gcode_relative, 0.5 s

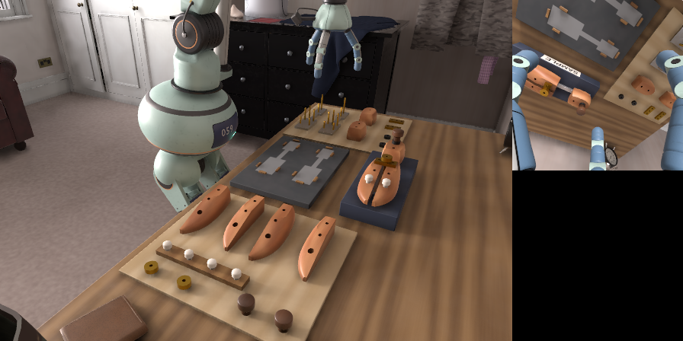R 392 -5 294, 0 0 -100, 0 100 0, 137, tips 0 -77 147, 66 38 147, -66 38 147. Base. Camera 698 -959 538, -42 76 -49, 88 48 0

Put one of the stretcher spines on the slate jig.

G91 G1 X-14.0 Y79.0 Z-54.4 A-3.2 B-0.2 C0.0 S100.9
M100 (thumb) 0.0 10.2 0.0
M100 (index) -14.5 -8.3 0.1
M100 (middle) 14.5 -8.3 0.1
M100 (base) 0.3 -0.1 0.0
